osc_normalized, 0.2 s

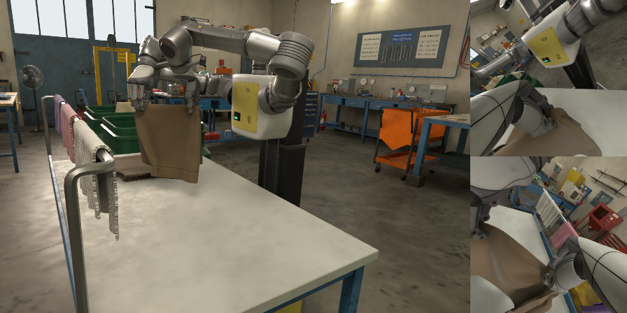R 604 101 1104, 0 1 -100, 67 75 0, 2, tips 18 45 133, 18 64 136, 6 62 136, -11 56 131. L 472 218 1104, 0 0 -100, 66 75 0, 1, tips 17 -42 135, 26 -58 137, 5 -59 136, -11 -54 130. Base. Camera 880 1209 1236, -49 -83 -26, -86 50 4

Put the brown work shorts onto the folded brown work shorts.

[0.051, -0.008, 0.006, -0.006, -0.004, 0.078, 1.00, 0.000, 0.000, 0.000, 0.000, 0.000, 0.000, 0.000, 0.000, 0.000, 0.000, 0.000, 0.000, 0.018, -0.046, 0.001, 0.003, 0.002, 0.077, 1.00, 0.000, 0.000, 0.000, 0.000, 0.000, 0.000, 0.000, 0.000, 0.000, 0.000, 0.000, 0.000, 0.000, 0.000, 0.000]
